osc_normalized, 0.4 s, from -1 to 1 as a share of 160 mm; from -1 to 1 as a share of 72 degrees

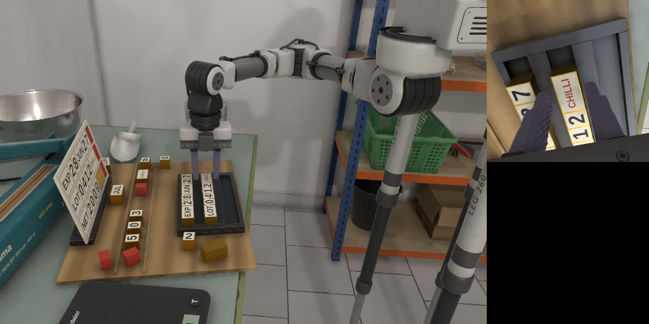R 626 -96 59, 0 2 -100, -100 2 0, 35. Base. Camera 669 707 521, -14 -87 -47, -99 14 3

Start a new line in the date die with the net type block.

[0.262, -0.128, 0.257, 0.013, -0.014, -0.479, 0.31, 0.000, 0.000, 0.000]
